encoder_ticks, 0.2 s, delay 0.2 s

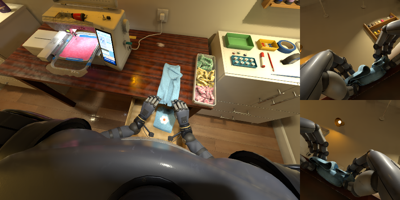R joints -20 27 -36 95 25 47 -14, 383 -86 208, 85 43 -31, 28 14 95, 8, tips 15 37 125, 21 60 126, 4 59 126, -13 57 122, -27 63 109. L joints -8 25 -55 93 -136 -50 144, 382 8 211, 85 -43 -31, -28 14 -95, 18, tips 16 -28 124, 21 -63 125, 4 -60 125, -13 -57 122, -27 -62 109. Torso joints 659. Base. Camera 109 11 803, 41 8 -91, 19 -98 0
1823,2353,1642,3130,2329,2577,1884,8,15,37,125,21,60,126,4,59,126,-13,57,122,-27,63,109,1952,2331,1420,3104,500,1481,3692,18,16,-28,124,21,-63,125,4,-60,125,-13,-57,122,-27,-62,109,659,0,0,2048

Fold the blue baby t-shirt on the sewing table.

1823,2353,1642,3130,2329,2577,1884,0,15,43,124,22,50,125,4,50,126,-13,47,121,-27,54,109,1952,2331,1421,3104,500,1481,3692,6,15,-34,124,21,-56,125,4,-52,125,-13,-48,121,-28,-53,109,659,0,0,2048
